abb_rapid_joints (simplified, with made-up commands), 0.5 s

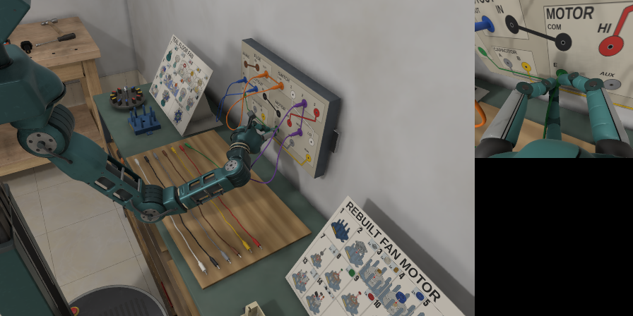R joints 20 30 88 93 -72 59, 697 -9 1061, 91 37 -20, 22 -82 -53, 3, tips 0 -4 151, 15 9 151, -6 4 154. Torso joints 624. Base. Camera 119 -834 1766, 38 67 -63, 88 -48 2
MoveAbsJ [19.9,30.0,87.7,92.9,-72.4,58.8], v10, fine, tool0;
g_MoveTo 2.8;
Set_thumb [0.0,-3.8,151.4];
Set_index [15.4,8.9,150.5];
Set_middle [-6.5,3.8,153.7];
Set_torso [624.3];
Set_base [0.0,0.0,0.0];

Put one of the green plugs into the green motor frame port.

MoveAbsJ [19.9,30.1,87.4,93.0,-72.9,58.9], v10, fine, tool0;
g_MoveTo 8.3;
Set_thumb [0.0,5.3,144.4];
Set_index [-2.6,-1.1,141.5];
Set_middle [11.5,-6.2,139.7];
Set_base [-0.5,0.0,0.0];
